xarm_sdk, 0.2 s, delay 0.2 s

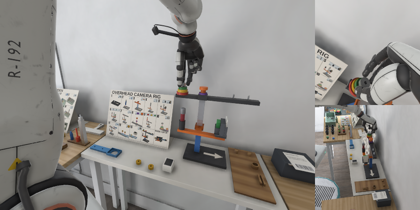R 657 127 379, 1 1 -100, 95 32 1, 27, tips 30 40 177, 29 93 178, 0 85 178, -14 59 88, -31 57 80. Camera 74 -211 481, 72 62 -31, 65 -76 1
arm.set_servo_cartesian([656.9, 127.2, 379.5, 179.3, -0.1, 108.5])
arm.set_gripper_position(171)
arm.move_thumb(30.3, 40.5, 176.6)
arm.move_index(29.4, 93.3, 178.3)
arm.move_middle(0.2, 85.0, 177.8)
arm.move_ring(-14.2, 59.1, 88.2)
arm.move_little(-30.6, 57.4, 79.9)

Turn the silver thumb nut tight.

arm.set_servo_cartesian([657.1, 126.8, 379.7, 179.3, -0.1, 108.5])
arm.set_gripper_position(130)
arm.move_thumb(12.2, 46.2, 175.1)
arm.move_index(41.7, 78.5, 177.1)
arm.move_middle(16.1, 90.3, 176.2)
arm.move_ring(-14.2, 59.1, 88.3)
arm.move_little(-30.4, 57.5, 79.4)
